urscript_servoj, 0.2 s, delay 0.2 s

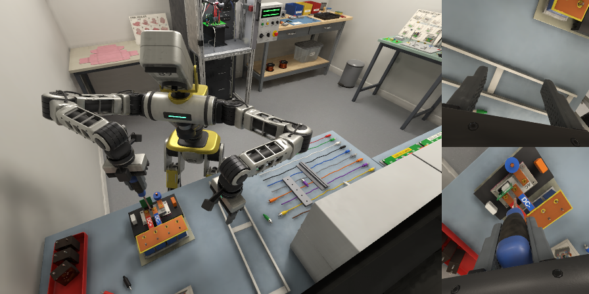R joints 119 21 -99 89 -61 89 56, 431 -42 244, 0 6 -100, -18 98 6, 29. L joints 104 55 -91 100 -74 93 -2, 444 236 184, 0 -14 -99, -74 -66 9, 70. Torso joints 391. Base. Camera 795 281 807, -72 -10 -69, -15 99 0
servoj([2.0816, 0.3716, -1.7302, 1.5605, -1.0726, 1.5531, 0.9759]) # right
rq_move(188) # right
servoj([1.8224, 0.9579, -1.5875, 1.7449, -1.2994, 1.6296, -0.0271]) # left
rq_move(93) # left
set_torso([0.391])
set_base([0.000, 0.000, 0.0000])

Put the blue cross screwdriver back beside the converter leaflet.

servoj([1.9853, 0.4060, -1.6065, 1.5937, -1.1192, 1.4966, 0.4764]) # right
rq_move(254) # right
servoj([1.7620, 0.9826, -1.4407, 1.7631, -1.1135, 1.5159, -0.3598]) # left
rq_move(116) # left
